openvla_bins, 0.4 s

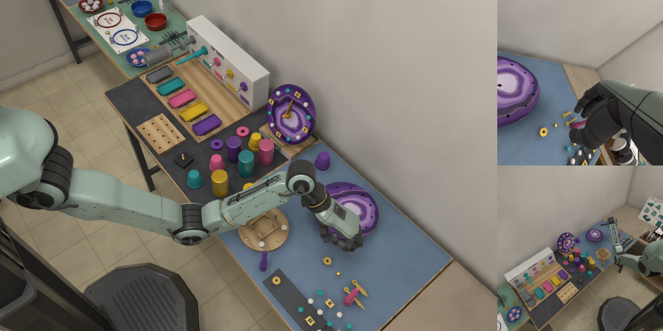R 248 212 1112, -2 72 69, 95 24 -22, 34, tips 20 29 148, 31 83 150, 8 83 150, -13 49 79. Base. Camera 1210, 1 -57 -82

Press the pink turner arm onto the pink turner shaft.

159 196 83 154 188 173 77 128 128 128 128 128 128 128 128 128 128 128 128 128 128 128
